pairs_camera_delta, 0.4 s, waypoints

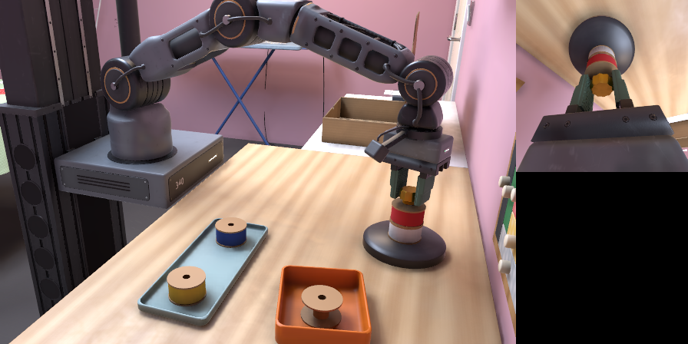R 257 34 782, 0 93 37, -73 -26 63, 32. Base. Camera 426, 0 -93 -37

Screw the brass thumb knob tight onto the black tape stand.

position x=+0 y=+0 z=+0 rotation rx=-0.3 ry=+48.8 rz=+20.1 grip=-10 | base forward=+0 left=+0 turn_left=+0.0
